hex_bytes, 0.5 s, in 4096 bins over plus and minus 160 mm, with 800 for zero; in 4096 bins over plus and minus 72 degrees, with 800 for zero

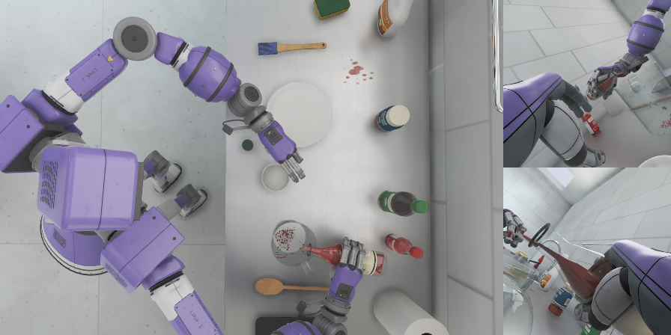R 229 977 -172, 24 58 78, 17 -81 56, 15, tips 15 28 122, 20 63 122, 3 53 124, -12 62 120. L 87 995 25, 45 71 -55, -44 71 55, 58, tips 15 -11 124, 23 -83 125, 6 -83 125, -10 -40 66. Camera 2036, -2 100 3, 100 2 0

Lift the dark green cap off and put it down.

7FE81B7E77F77D87CBFFD800800800800800800800800800800800800800800800800800800661800800800800800800800800800800800800
